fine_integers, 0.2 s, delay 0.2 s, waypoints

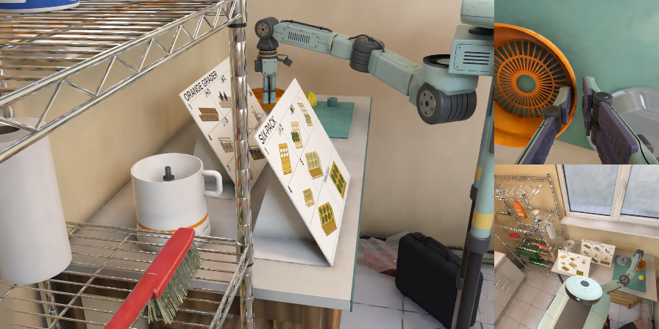R 829 -317 61, 0 0 -100, -50 87 0, 14. Base. Camera 184 1375 602, 37 -84 -40, -92 -39 -3
82926,-31684,6063,8059,-30349,-11,1435,0,0,0

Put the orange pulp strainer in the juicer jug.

82939,-31678,6087,8203,-30285,-42,24,-27,46,2
